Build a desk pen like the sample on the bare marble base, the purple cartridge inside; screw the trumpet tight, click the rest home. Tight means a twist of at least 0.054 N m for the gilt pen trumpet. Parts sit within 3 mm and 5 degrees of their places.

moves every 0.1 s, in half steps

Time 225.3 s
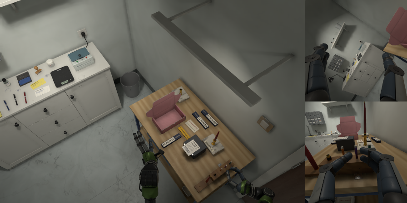C557 R606848343446500584584500554017t500482646i512517646m488517647e612795251 L475764365471498596541590514126t500575645i512426647m488426647e483798238

R472502537
R475500534
R483498523
hold
hold
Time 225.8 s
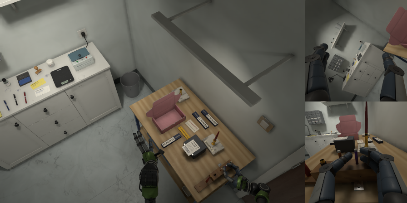C557 R602848350445500584584500555017t500482646i512517646m488517647e613793256 L475764365471498596541590514126t500575645i512426647m488426647e483798238

Rt500505500i500497501m500495500
Rt500506500i500496501m500494500
Ri500496500m500494499
Rt500506500i500494500m500493500
Rt500506500i500494500m500494500
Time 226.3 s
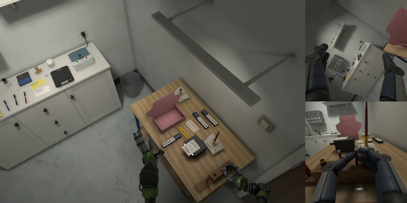C557 R602848350445500584584500555005t500489646i512512647m488510647e613793256 L475764365471498596541590514126t500575645i512426647m488426647e483798238

Rt500503500m500499500
Rt500502499i500498499m500497499
Rt500505497i500497498m500494497
Rt500509496i500495497m500492497
Rt500511495i500493497m500490496
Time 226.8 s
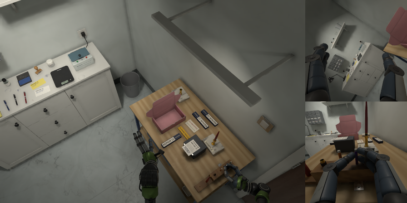C557 R602848350445500584584500555003t500490646i512510647m488510647e613793256 L475764365471498596541590514126t500575645i512426647m488426647e483798238

Rt500510496
hold
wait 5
R499486499t500514493i500489495m500487494
R500474497t500520489i500484492m500482491
R499462496t500521489i500483492m500481491
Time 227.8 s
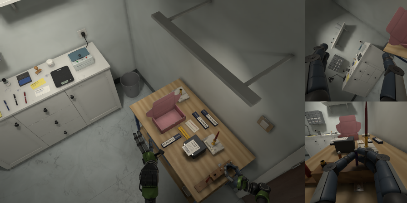C557 R602847350445500584584500555001t500491645i512510646m488509647e612793255 L475764365471498596541590514126t500575645i512426647m488426647e483798238

R499454496
R496440496
R491430494
R479428485
R464432474503500500500
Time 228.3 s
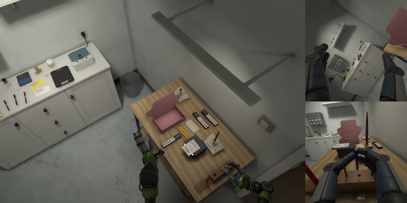C557 R601835349445501584584500555001t500492645i512510646m488509647e606797245 L475764365471498596541590514126t500575645i512426647m488426647e483798238

R441450460
R424474449506500500500
R418502446
R426522450504500499500
R448534464
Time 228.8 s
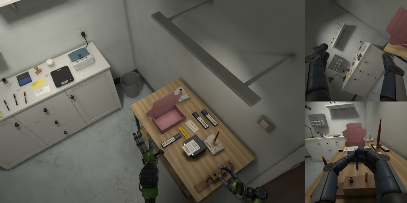C557 R588830341445499584584498555001t500492645i512510646m488509647e596800230 L475764365471498596541590514126t500575645i512426647m488426647e483798238

R470536479
R489526492
R496514496
hold
hold
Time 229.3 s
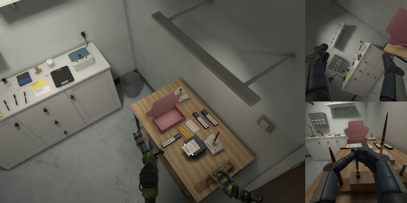C557 R583835337445499584584498555001t500492645i512510646m488509647e595800229 L475764365471498596541590514126t500575645i512426647m488426647e483798238

hold
R500504497
R501508499503500500500
R501510499
R501510499
R500510500500500500500
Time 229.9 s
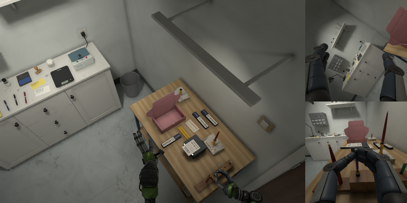C557 R583837337445498584584497555001t500492645i512510646m488509647e596800230 L475764365471498596541590514126t500575645i512426647m488426647e483798238

R499510499
R499506499
hold
R500502497
hold
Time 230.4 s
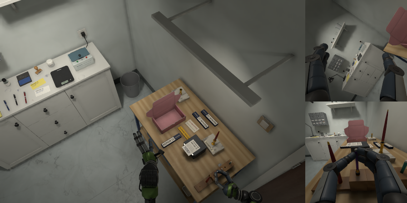C557 R583838337445498584584497555001t500492645i512510646m488509647e596800230 L475764365471498596541590514126t500575645i512426647m488426647e483798238

hold
R500506497
R500510497
R500514497
R499518496
hold
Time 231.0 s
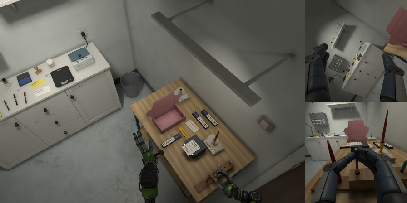C557 R583840337445498584584497555001t500492645i512510646m488509647e596800231 L475764365471498596541590514126t500575645i512426647m488426647e483798238

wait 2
R500504497500500500500
R500500497t500515493i500487495m500485493
R500498497t500505498i500496498m500495498
R500498497500500500500t500499500i500501500m500501500
Rt500498500i500502500m500502500
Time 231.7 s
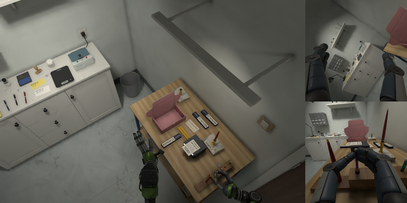C557 R583840337445497584584497555004t500490645i512511647m488510647e596800231 L475764365471498596541590514126t500575645i512426647m488426647e483798238

Rt500497500i500503500m500503500
Rt500496500i500504500m500504500
Rt500494500i500505500m500505500
Rt500496500i500502500m500503499
hold
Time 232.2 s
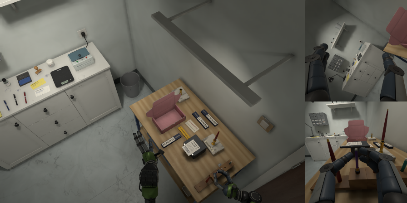C557 R583840337445497584584497555014t500484645i512516647m488515647e596800231 L475764365471498596541590514126t500575645i512426647m488426647e483798238

Rt500499500
R499496499
R500480497
R500462497
R501452499
R506452503499500501500
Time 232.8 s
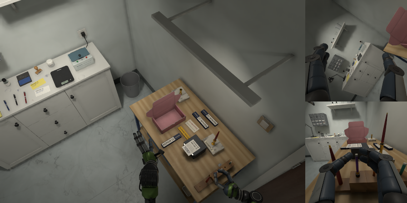C557 R583835337445497584584497555015t500483645i512516647m488515646e595800229 L475764365471498596541590514126t500575645i512426647m488426647e483798238

R513466510496500501500
R521482515494500503500
R519494512494500503500
hold
hold
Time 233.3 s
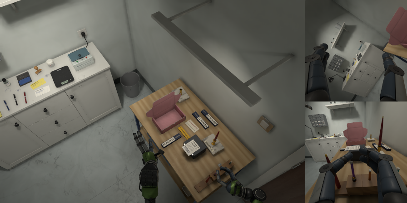C557 R586831340445500584584500555015t500483645i512516647m488515646e596800230 L475764365471498596541590514126t500575645i512426647m488426647e483798238

hold
hold
R500502500
R500506500
R501510501
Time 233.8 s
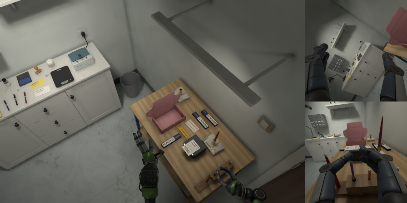C557 R586832340445500584584500555015t500483645i512516647m488515646e596800231 L475764365471498596541590514126t500575645i512426647m488426647e483798238

R500512500
R500512500
R499512499
R499512499
R499514499
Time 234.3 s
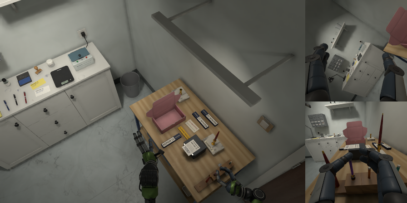C557 R586834340445499584584500555015t500484645i512516647m488515646e597800232 L475764365471498596541590514126t500575645i512426647m488426647e483798238

R497516497
R497520497
R497522497
R499526496
R499528496
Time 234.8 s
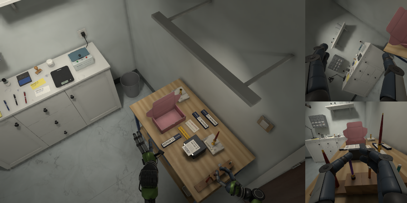C557 R586835340445498584584500555016t500483646i512516647m488515646e597799233 L475763364471498596541590514126t500575645i512426647m488426647e483798238

R499532496
R499528496
R497532494
R500500500499500499500t500501500
hold
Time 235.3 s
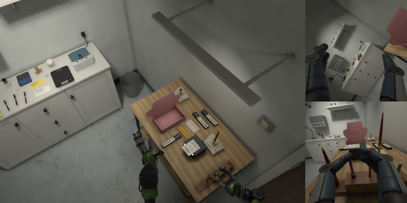C557 R586836340445497584584501555016t500483646i512516647m488515646e598799234 L475763364471498596541590515126t500575645i512426647m488426647e483798238

R501500501 L501502504
Rt500501500
L500498497
hold
R499502496499500496500
